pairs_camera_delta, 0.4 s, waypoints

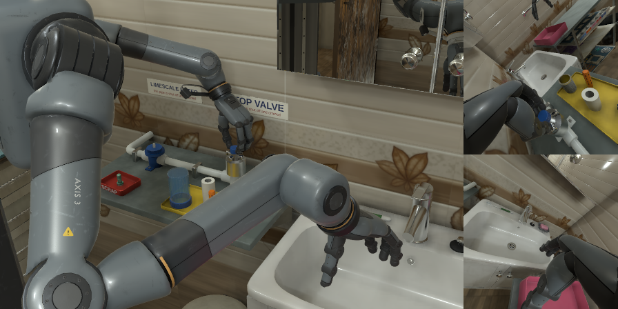R 201 180 913, 4 87 49, 82 -31 48, 96, tips 17 -13 122, 29 106 123, 6 107 125, -18 107 121. L 9 -23 1490, 5 87 48, -73 -30 62, 21, tips 17 -27 124, 25 -66 124, 6 -63 125, -14 -43 56. Base. Camera 819, -5 -88 -48

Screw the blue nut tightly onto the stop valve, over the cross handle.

R: position x=+0 y=+0 z=+0 | L: position x=-1 y=+1 z=+0 rotation rx=-1.3 ry=-27.6 rz=-15.4 grip=+12 thumb thumb_x=+1 thumb_y=+4 thumb_z=+0 index index_x=+1 index_y=-6 index_z=+1 middle middle_x=+0 middle_y=-8 middle_z=+0 ring ring_x=+0 ring_y=+3 ring_z=+7 | base forward=+0 left=+0 turn_left=+0.0
